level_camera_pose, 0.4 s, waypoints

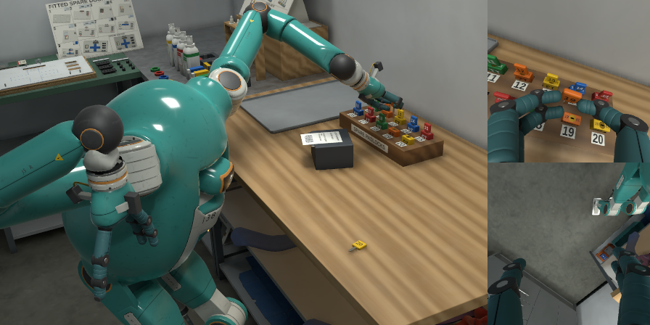R -237 565 800, 0 100 0, 36 0 93, 126, tips 0 -75 146, 12 74 147, -12 74 147. L 394 690 1684, 69 67 29, 53 -19 -83, 17, tips 0 19 130, 12 -17 131, -12 -13 130. Base. Camera 818, -3 45 89, 100 8 0
R441641450500600500536500593126t500500500i500500500m500500500 L599672671569567529553481417017t500500500i500500500m500500500 B500500500

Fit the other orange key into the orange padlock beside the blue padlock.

L599679670570566528554478419013t500498499i500504499
